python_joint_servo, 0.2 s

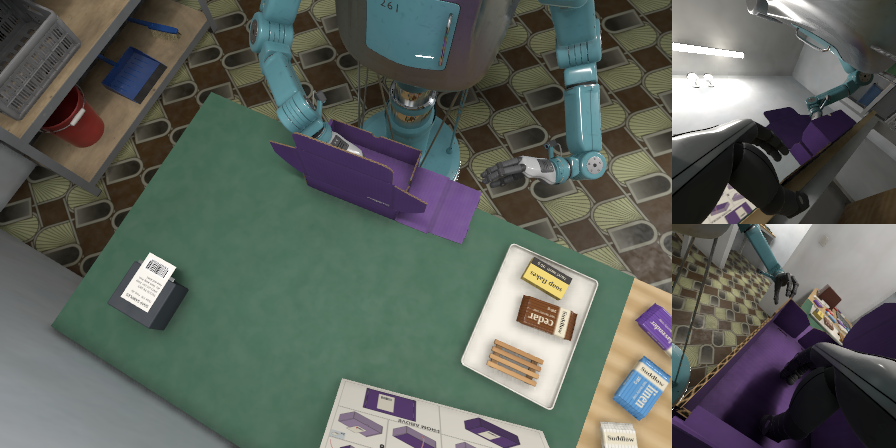R joints 30 20 -41 103 55 -78 -38, 391 -34 869, 1 0 -100, 9 100 0, 58, tips 15 12 124, 21 85 125, 4 84 125. L joints -20 20 24 81 129 -86 -113, 283 297 858, 50 -71 -49, -28 41 -87, 58, tips 15 -11 124, 21 -83 126, 4 -84 125. Torso joints 358. Base. Camera 790 201 1847, -25 -20 -95, -41 91 -8
right.servo_j([0.525, 0.345, -0.722, 1.790, 0.964, -1.356, -0.669])
right.gripper.move(0.058)
right.move_thumb(0.015, 0.012, 0.124)
right.move_index(0.021, 0.085, 0.125)
right.move_middle(0.004, 0.084, 0.125)
left.servo_j([-0.348, 0.355, 0.426, 1.416, 2.259, -1.508, -1.979])
left.gripper.move(0.058)
left.move_thumb(0.015, -0.011, 0.124)
left.move_index(0.021, -0.083, 0.126)
left.move_middle(0.004, -0.084, 0.125)
torso.move(0.358)
base.move(0.000, 0.000, 0.000)

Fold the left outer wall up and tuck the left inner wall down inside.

right.servo_j([0.510, 0.348, -0.726, 1.764, 0.962, -1.336, -0.694])
right.gripper.move(0.062)
right.move_thumb(0.015, 0.009, 0.125)
right.move_index(0.021, 0.086, 0.125)
right.move_middle(0.004, 0.085, 0.126)
left.servo_j([-0.295, 0.318, 0.420, 1.249, 2.247, -1.555, -2.096])
left.move_thumb(0.015, -0.010, 0.124)
left.move_middle(0.004, -0.083, 0.125)
